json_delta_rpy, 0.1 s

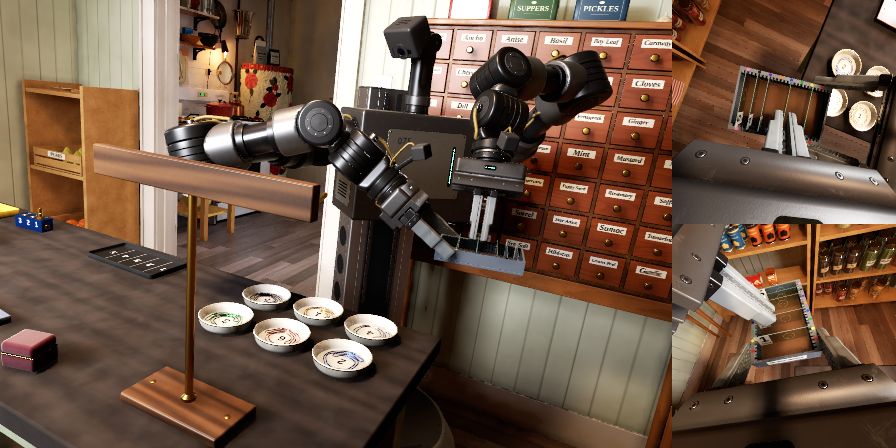R 551 -162 169, 47 67 -58, 82 -58 0, 86. L 563 -115 187, 34 -23 -91, -57 -82 -1, 6. Camera 1209 -581 378, -92 31 -25, 30 95 10

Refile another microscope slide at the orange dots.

{"right": {"grip": 0.69}, "left": {"grip": 0.03}}
